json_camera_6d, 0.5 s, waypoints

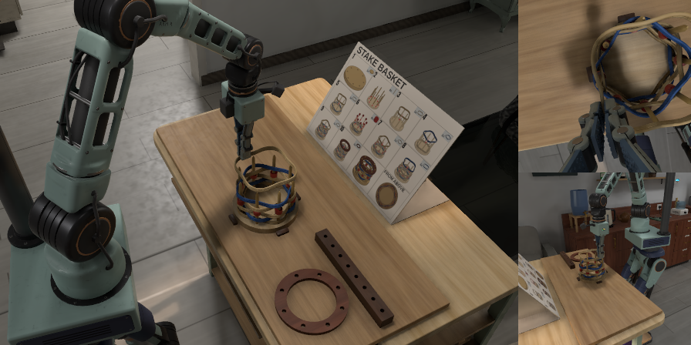R -37 -53 1292, -1 71 70, 50 61 -61, 3. Base. Camera 1874, 0 -71 -70
{"arm": {"position": [-0.037, -0.053, 1.292], "rotation": [0.864, -0.350, 0.361, 0.503, 0.611, -0.612], "gripper": 0.003}, "base": [0.000, 0.000, 0.000]}

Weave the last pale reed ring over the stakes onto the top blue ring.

{"arm": {"position": [-0.034, -0.048, 1.293], "rotation": [0.872, -0.340, 0.352, 0.489, 0.615, -0.618], "gripper": 0.000}, "base": [0.000, 0.000, 0.000]}
